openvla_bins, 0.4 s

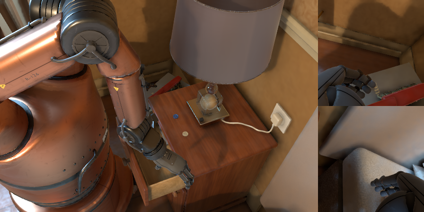R 42 191 891, -1 63 77, 92 31 -25, 81, tips 13 -10 103, 18 89 104, 3 90 105, -11 90 102. L -39 -98 1506, 79 9 60, 59 10 -80, 48, tips 13 -9 104, 18 -70 105, 4 -70 105, -10 -70 102. Camera 1550, 0 -63 -77

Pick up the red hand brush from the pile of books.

128 131 131 128 128 128 255 128 128 128 128 128 128 128 128 128 128 128 128 128 130 131 128 128 128 151 128 128 128 128 128 128 128 128 128 128 128 128
